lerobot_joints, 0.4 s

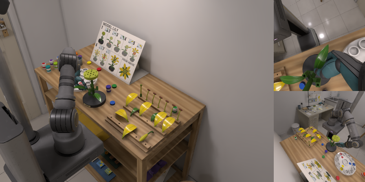R joints -45 53 15 67 -25 89 -49, 350 287 93, 21 -88 -43, -35 34 -87, 0, tips 14 34 102, 18 46 103, 4 45 100. Torso joints 591. Base. Camera -240 -737 1022, 54 55 -64, 71 -70 0
{"j1.pos": -45.3, "j2.pos": 52.9, "j3.pos": 15.5, "j4.pos": 67.4, "j5.pos": -25.4, "j6.pos": 88.9, "j7.pos": -49.1, "grip.pos": 0, "thumb_x.pos": 13.5, "thumb_y.pos": 34.5, "thumb_z.pos": 102.4, "index_x.pos": 17.5, "index_y.pos": 46.2, "index_z.pos": 103.1, "middle_x.pos": 4.4, "middle_y.pos": 44.7, "middle_z.pos": 100.3, "t1.pos": 590.9, "forward.pos": 0.0, "left.pos": 0.0, "turn_left.pos": 0.0}

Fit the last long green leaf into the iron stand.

{"j1.pos": -45.3, "j2.pos": 53.5, "j3.pos": 15.4, "j4.pos": 67.7, "j5.pos": -25.5, "j6.pos": 88.0, "j7.pos": -48.8, "grip.pos": 0, "thumb_x.pos": 14.5, "thumb_y.pos": 44.2, "thumb_z.pos": 98.4, "index_x.pos": 17.1, "index_y.pos": 40.2, "index_z.pos": 100.6, "middle_x.pos": 4.4, "middle_y.pos": 41.8, "middle_z.pos": 99.0, "t1.pos": 590.9, "forward.pos": 0.0, "left.pos": -0.2, "turn_left.pos": 0.0}
